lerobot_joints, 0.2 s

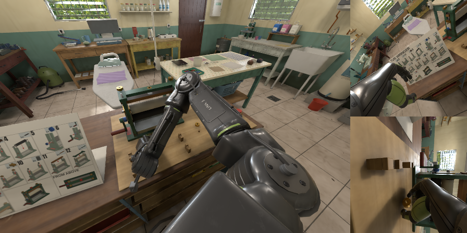R joints 95 26 -126 131 35 -104 84, 402 -186 30, 17 -67 -73, 97 25 0, 22, tips 15 21 124, 15 72 126, 6 43 74, -10 40 66, -21 39 59. L joints 132 82 -85 119 103 -94 26, 352 331 340, 0 0 -100, -97 26 0, 40, tips 14 -20 124, 24 -74 126, 7 -75 125, -10 -40 66, -22 -40 59. Torso joints 432. Base. Head -41 42. Camera 85 -53 528, 56 -49 -67, -65 -76 0
{"right_j1.pos": 95.3, "right_j2.pos": 25.9, "right_j3.pos": -125.7, "right_j4.pos": 131.1, "right_j5.pos": 34.8, "right_j6.pos": -104.4, "right_j7.pos": 83.5, "right_grip.pos": 23, "right_thumb_x.pos": 14.7, "right_thumb_y.pos": 20.9, "right_thumb_z.pos": 124.3, "right_index_x.pos": 15.0, "right_index_y.pos": 72.4, "right_index_z.pos": 125.7, "right_middle_x.pos": 6.2, "right_middle_y.pos": 43.1, "right_middle_z.pos": 74.0, "right_ring_x.pos": -9.7, "right_ring_y.pos": 40.0, "right_ring_z.pos": 65.8, "right_little_x.pos": -21.0, "right_little_y.pos": 39.5, "right_little_z.pos": 59.1, "left_j1.pos": 131.7, "left_j2.pos": 82.0, "left_j3.pos": -84.8, "left_j4.pos": 118.7, "left_j5.pos": 103.1, "left_j6.pos": -93.6, "left_j7.pos": 26.2, "left_grip.pos": 41, "left_thumb_x.pos": 14.4, "left_thumb_y.pos": -19.6, "left_thumb_z.pos": 123.9, "left_index_x.pos": 23.7, "left_index_y.pos": -74.0, "left_index_z.pos": 125.5, "left_middle_x.pos": 6.6, "left_middle_y.pos": -74.7, "left_middle_z.pos": 125.1, "left_ring_x.pos": -9.8, "left_ring_y.pos": -40.3, "left_ring_z.pos": 65.6, "left_little_x.pos": -21.6, "left_little_y.pos": -39.6, "left_little_z.pos": 59.2, "t1.pos": 432.3, "forward.pos": 0.0, "left.pos": 0.0, "turn_left.pos": 0.0, "pan.pos": -40.8, "tilt.pos": 42.0}

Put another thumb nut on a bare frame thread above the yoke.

{"right_j1.pos": 95.4, "right_j2.pos": 26.1, "right_j3.pos": -125.8, "right_j4.pos": 131.1, "right_j5.pos": 34.7, "right_j6.pos": -104.1, "right_j7.pos": 83.4, "right_grip.pos": 14, "right_thumb_x.pos": 14.7, "right_thumb_y.pos": 25.8, "right_thumb_z.pos": 124.3, "right_index_x.pos": 15.0, "right_index_y.pos": 66.5, "right_index_z.pos": 125.7, "right_middle_x.pos": 6.2, "right_middle_y.pos": 43.2, "right_middle_z.pos": 74.3, "right_ring_x.pos": -9.7, "right_ring_y.pos": 39.9, "right_ring_z.pos": 65.8, "right_little_x.pos": -21.5, "right_little_y.pos": 39.5, "right_little_z.pos": 58.4, "left_j1.pos": 131.7, "left_j2.pos": 82.0, "left_j3.pos": -84.8, "left_j4.pos": 118.7, "left_j5.pos": 103.2, "left_j6.pos": -93.6, "left_j7.pos": 26.2, "left_grip.pos": 42, "left_thumb_x.pos": 14.5, "left_thumb_y.pos": -19.4, "left_thumb_z.pos": 123.9, "left_index_x.pos": 23.7, "left_index_y.pos": -73.7, "left_index_z.pos": 125.5, "left_middle_x.pos": 6.6, "left_middle_y.pos": -74.7, "left_middle_z.pos": 125.1, "left_ring_x.pos": -9.8, "left_ring_y.pos": -40.2, "left_ring_z.pos": 65.4, "left_little_x.pos": -21.3, "left_little_y.pos": -39.5, "left_little_z.pos": 58.6, "t1.pos": 432.3, "forward.pos": 0.0, "left.pos": 0.0, "turn_left.pos": 0.0, "pan.pos": -40.8, "tilt.pos": 42.0}
